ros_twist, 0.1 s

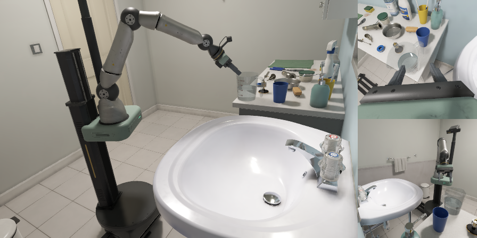R 709 134 1043, 69 17 -71, 18 -98 -7, 65. Base. Camera 626 -1073 1319, -18 90 -40, 98 16 -10

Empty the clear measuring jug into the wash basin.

twist: {linear: {x: 0.143, y: 0.026, z: -0.064}, angular: {x: -0.02, y: -0.03, z: -0.04}}
gripper: {position: 0.035}
cmd_vel: {linear: {x: 0.000, y: 0.000}, angular: {z: 0.00}}
